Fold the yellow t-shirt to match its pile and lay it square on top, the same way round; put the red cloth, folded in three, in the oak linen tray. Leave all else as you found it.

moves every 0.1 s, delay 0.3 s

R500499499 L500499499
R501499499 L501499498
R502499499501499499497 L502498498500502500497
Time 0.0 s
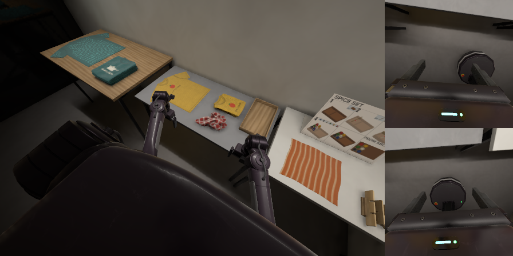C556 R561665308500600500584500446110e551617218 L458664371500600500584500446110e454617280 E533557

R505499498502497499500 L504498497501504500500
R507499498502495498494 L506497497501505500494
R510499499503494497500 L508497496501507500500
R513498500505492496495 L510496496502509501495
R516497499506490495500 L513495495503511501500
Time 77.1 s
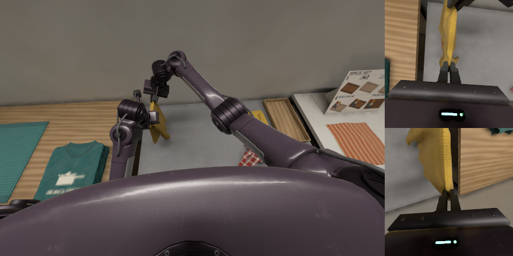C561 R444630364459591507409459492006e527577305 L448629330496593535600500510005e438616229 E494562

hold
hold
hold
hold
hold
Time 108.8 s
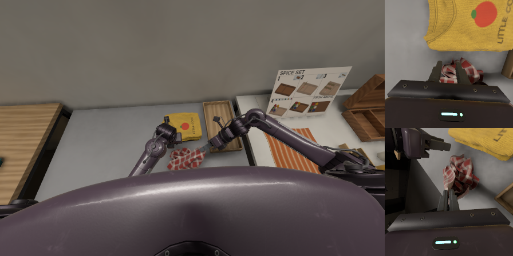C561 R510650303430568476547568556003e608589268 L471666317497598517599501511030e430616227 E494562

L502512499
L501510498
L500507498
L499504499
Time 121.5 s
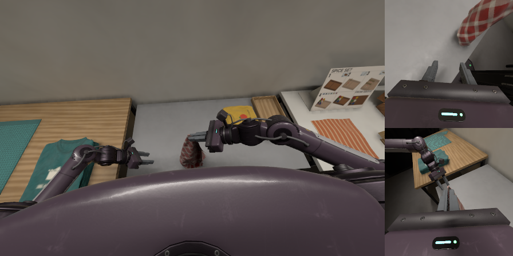C561 R496610302414549512522515597003e622573257 L441670297559579517561471426051e389591216 E494562

R499500509508492493500
R499501510509490492500
R498501511510489491500
R498501512511489490500
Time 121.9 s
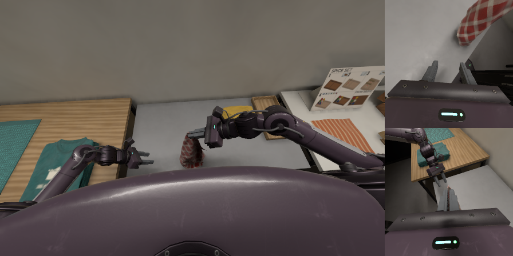C561 R495610306417555509513505599003e619577262 L441670297559579517561471426051e389591216 E494562

R499501513511489490500
R499501513511489490500
R499501513511489490500
R499501512511489490500
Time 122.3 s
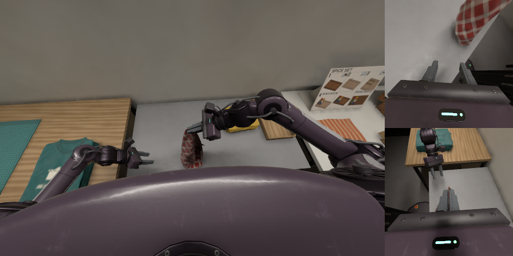C561 R494611311424565505496488599003e612581273 L441670297559579517561471426051e389591215 E494562

R499500512511489490500e485489529
R499500513511489490500e490479530
R499501514511489490500e490475529
R499500514510489490500e489475527
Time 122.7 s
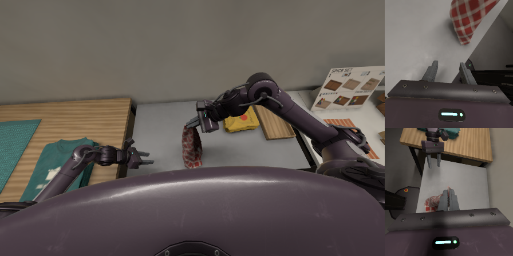C561 R493611317434575504476473593003e604582285 L441670297559579517561471426051e389591215 E494562

R499500514510489490500e489474525
R500500514511489490500e488474523
R500500514511489490500e487473521
R499499514511489490500e487472519
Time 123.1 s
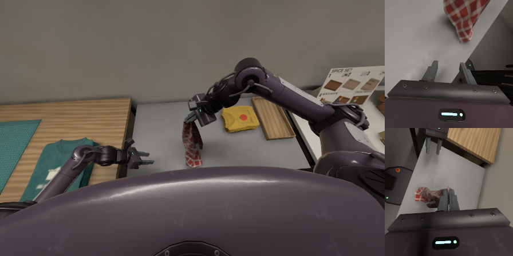C561 R492612324445583507456464582003e599572297 L441670296559579517561471426051e389591215 E494562

R499499514511489491500e485471517
R500500514511489491500e485477514
R500499513511489491500e485480512
R499499512510490491500e486480511
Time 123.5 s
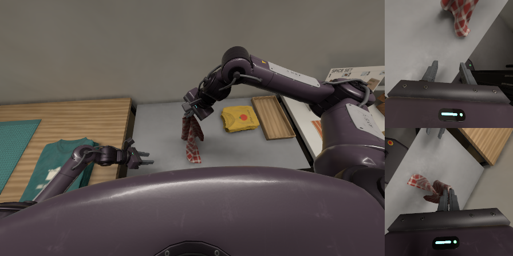C561 R492612331457589513437459566003e594559307 L441670296559579517561471426051e389591215 E494562

R499499511508492492500e487485509
R500499509507493494500e489487506
R501499507506494495500e492487505
R501499505505496496500e494488505
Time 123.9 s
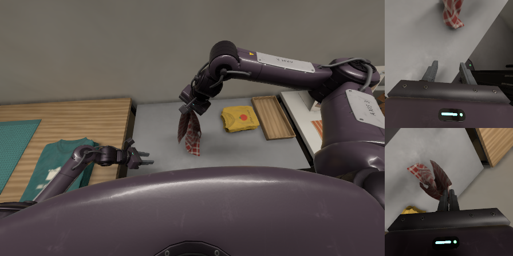C561 R491613337467592521422460548003e588550312 L441670296559579517561471426051e389592215 E494562

R501499503503497497500e494492503
R500498501502498499500
hold
R502500499
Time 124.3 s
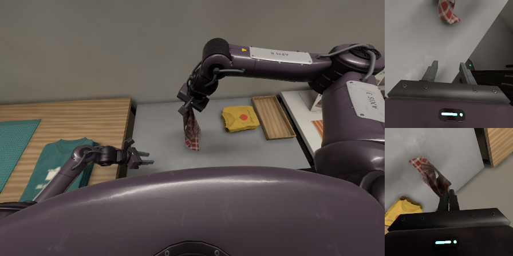C561 R491612340471592526416463538003e584543314 L441669296559579517561471426051e389591215 E494562

hold
hold
hold
hold
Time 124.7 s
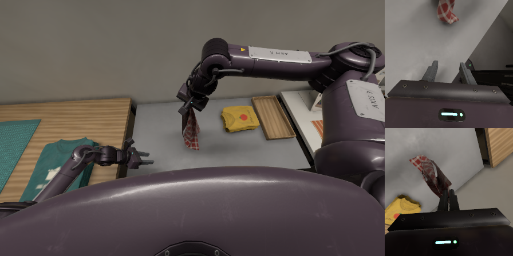C561 R491612341471592527415463537003e583543315 L441669296559579517561471426051e389591215 E494562

hold
R502499498
hold
hold
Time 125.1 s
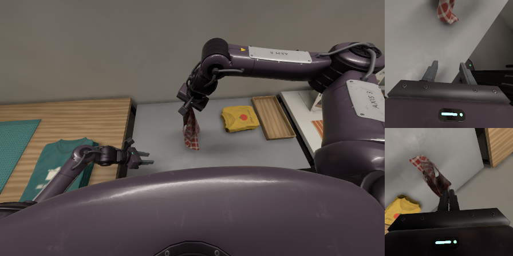C561 R491612341471592527415463537003e583543315 L441670296559579517561471426051e389591215 E494562

hold
hold
hold
hold
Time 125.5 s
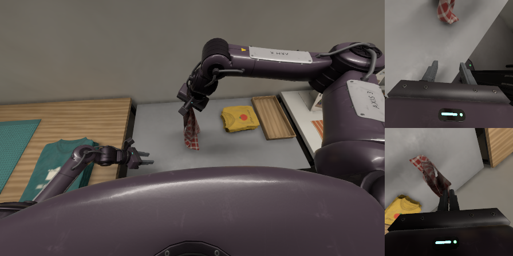C561 R491612341471592527415463537003e583543315 L441669296559579517561471426051e389591215 E494562

hold
hold
hold
hold
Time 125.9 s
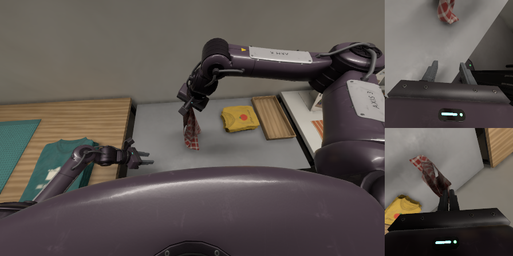C561 R491612341471592527415463537003e583543314 L441670296559579517561471426051e389591215 E494562

hold
hold
hold
hold
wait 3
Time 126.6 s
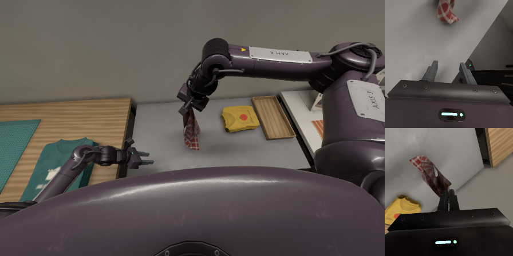C561 R491612341471592527415463537003e583543315 L441670296559579517561471426051e389591215 E494562

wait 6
L502499499501499500500
L504499500501498500497
L507499501502497500500
L510499502504495501500
L514499503505493501500
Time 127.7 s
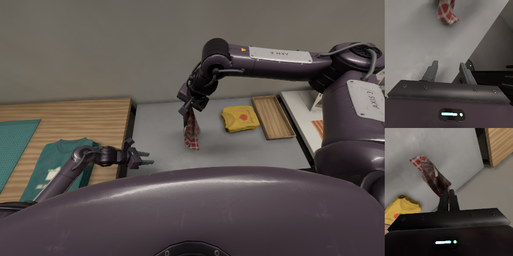C561 R491612341471592527415463537003e584543314 L442669296559579518561471427051e390591214 E494562

L517500504506491500500
L519500506507489500500
L521499507508488501495
L521499508509488501500
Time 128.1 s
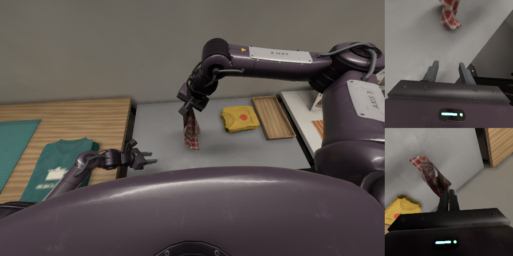C561 R491612341471592527415463537003e584543314 L446669298556578528568476431048e392592210 E494562

L521500509509487500500
L521500510509487500500
L520500510509487501496
L519500510509487501500
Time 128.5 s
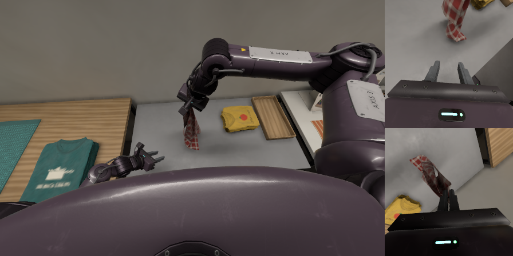C561 R491612341471592527415463537003e583543315 L455670302549574547580484442043e401595201 E494562

L519500510509487500500
L519500511509487500500
L517501510508488501500
L511500505505492501500e515505501
